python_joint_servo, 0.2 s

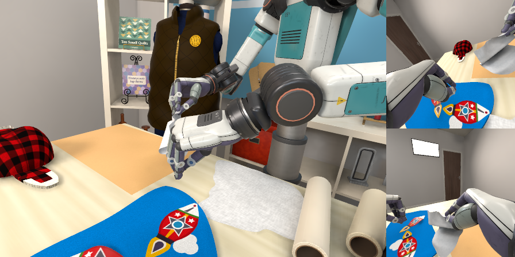R joints 24 18 -67 113 -23 -48 97, 427 161 972, 29 71 -64, 93 -4 38, 0, tips 14 46 122, 21 53 120, 3 50 124, -13 48 120, -28 50 106. L joints -20 61 3 109 72 -30 0, 433 354 918, 18 -29 -94, -96 16 -23, 0, tips 15 -46 121, 21 -55 121, 4 -51 123, -12 -51 120, -28 -53 107. Torso joints 502. Camera 481 741 1122, -15 -93 -32, -99 14 6
right.servo_j([0.419, 0.319, -1.161, 1.967, -0.400, -0.829, 1.697])
right.gripper.move(0.000)
right.move_thumb(0.014, 0.046, 0.122)
right.move_index(0.021, 0.053, 0.120)
right.move_middle(0.003, 0.050, 0.124)
right.move_ring(-0.013, 0.048, 0.120)
right.move_little(-0.028, 0.050, 0.106)
left.servo_j([-0.351, 1.062, 0.058, 1.904, 1.251, -0.528, 0.004])
left.gripper.move(0.000)
left.move_thumb(0.015, -0.046, 0.121)
left.move_index(0.021, -0.055, 0.121)
left.move_middle(0.004, -0.051, 0.123)
left.move_ring(-0.012, -0.051, 0.120)
left.move_little(-0.028, -0.053, 0.107)
torso.move(0.502)

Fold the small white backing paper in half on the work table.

right.servo_j([0.388, 0.340, -1.127, 1.908, -0.382, -0.742, 1.772])
right.move_thumb(0.023, 0.086, 0.091)
right.move_index(0.019, 0.029, 0.109)
right.move_middle(0.006, 0.034, 0.115)
right.move_little(-0.028, 0.051, 0.106)
left.servo_j([-0.439, 0.879, 0.119, 2.045, 0.835, -0.584, 0.200])
left.move_thumb(0.015, -0.048, 0.120)
left.move_index(0.021, -0.053, 0.121)
left.move_middle(0.004, -0.049, 0.122)
left.move_ring(-0.012, -0.052, 0.120)
